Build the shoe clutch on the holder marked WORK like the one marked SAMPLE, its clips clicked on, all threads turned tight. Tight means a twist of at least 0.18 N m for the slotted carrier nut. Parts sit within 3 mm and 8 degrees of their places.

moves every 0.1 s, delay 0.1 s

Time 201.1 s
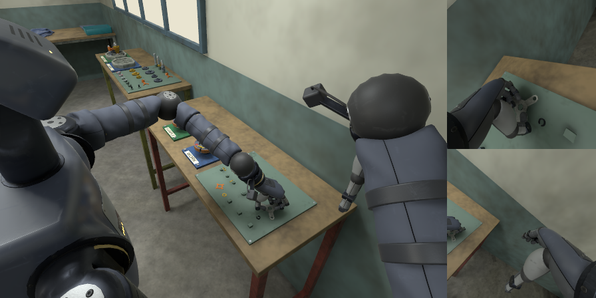C536 R563578326500600500583500556096t515488623i521606624m504606625r487607622l472604602e541571244 L540665388500600500400500496016t517476606i517433607m506457572r490460564l479461557e455590433

Li501505499m500500497r500500497l500499498
L500498500m500500497
L500496500m500499498r500499498
L500493500
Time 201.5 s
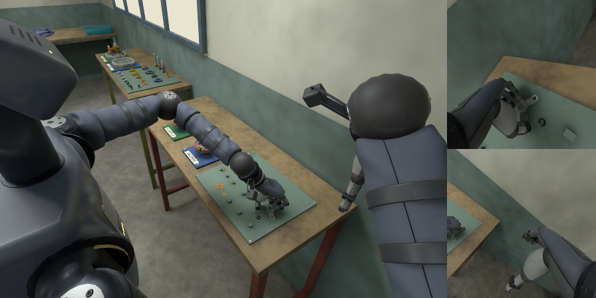C536 R563578326500600500583500556096t515488623i521606624m504606625r487607622l472604602e541571244 L540665388500600500400500496015t517475607i518433608m506457568r490460561l479460555e455590433

L500491500
L500490500
L500490500
L500493500
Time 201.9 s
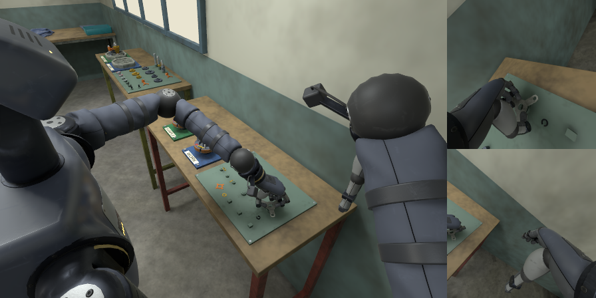C536 R563578326500600500583500556096t515488623i521606624m504606625r487607622l472604602e540571244 L540661388500600500400500496016t517475607i518433608m506456568r490459560l479460555e454588434

L500496500
hold
hold
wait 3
L496490505
